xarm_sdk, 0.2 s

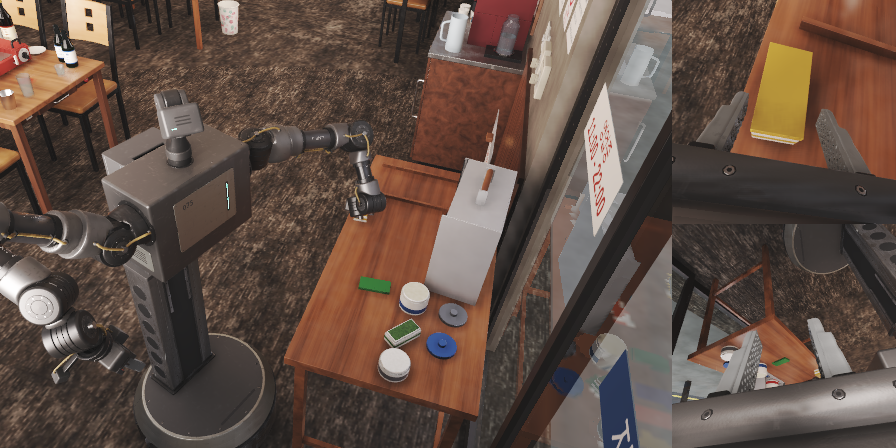R 302 -410 390, 0 44 -90, -100 1 1, 46. L 229 705 65, -30 71 -64, 92 38 0, 67. Base. Camera 1003 -757 1411, -39 64 -66, 82 57 7
right.set_servo_cartesian([301.9, -409.9, 389.9, 179.7, 26.3, -90.5])
right.set_gripper_position(357)
left.set_servo_cartesian([229.3, 704.7, 65.0, -179.6, -50.1, 112.2])
left.set_gripper_position(518)
base.move(0.0, 0.0, 0.0)

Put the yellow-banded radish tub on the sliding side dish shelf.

right.set_servo_cartesian([300.7, -409.4, 390.1, 179.7, 26.4, -90.5])
left.set_servo_cartesian([228.9, 705.2, 65.0, -179.6, -50.0, 112.3])
